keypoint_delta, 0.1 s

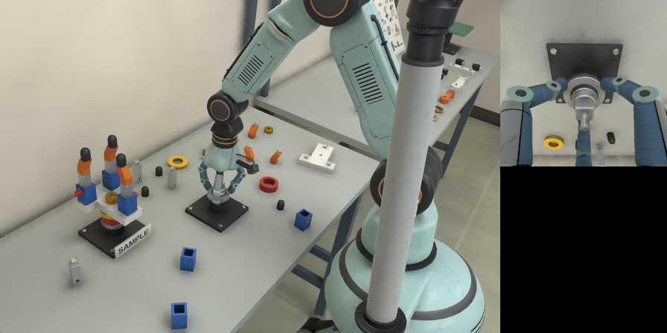R 0 742 948, -1 100 1, -90 -1 -43, 50, tips 0 -32 146, 29 17 146, -29 17 146. Base. Camera 1609, 6 57 82, 99 -11 0

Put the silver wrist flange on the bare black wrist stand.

R501503500487500493513500505t500523490i471483485m528483486 B500500500
